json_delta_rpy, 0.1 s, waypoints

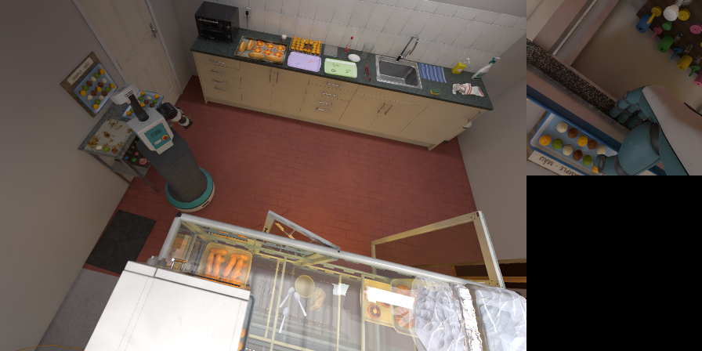R 555 -250 7, 65 38 66, 57 34 -75, 55, tips 15 12 125, 21 82 125, 4 81 125, -13 83 122, -27 84 109. Base. Camera -1216 183 1612, 27 -36 -89, -73 -69 6

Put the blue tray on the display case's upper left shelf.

{"arm": {"position": {"x": 7.4, "y": 3.5, "z": -1.3}, "rotation": {"roll": -0.1, "pitch": 0.1, "yaw": 0.0}, "thumb": {"thumb_x": 0.2, "thumb_y": 0.0, "thumb_z": 0.0}, "index": {"index_x": 0.0, "index_y": 0.1, "index_z": 0.0}, "middle": {"middle_x": 0.0, "middle_y": 0.2, "middle_z": 0.0}, "ring": {"ring_x": 0.0, "ring_y": -0.1, "ring_z": 0.0}}}
